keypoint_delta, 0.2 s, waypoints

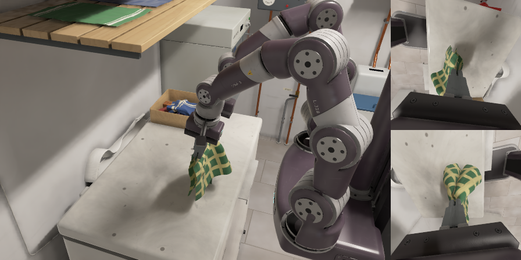R 62 566 869, -20 98 -6, 93 17 -32, 3. L 23 565 753, -12 98 18, -93 -17 33, 2. Base. Camera 812, 1 54 84, 100 -2 0

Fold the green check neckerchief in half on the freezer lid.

R500500500496499501504501499 L500500500504501499496499501 B500500500
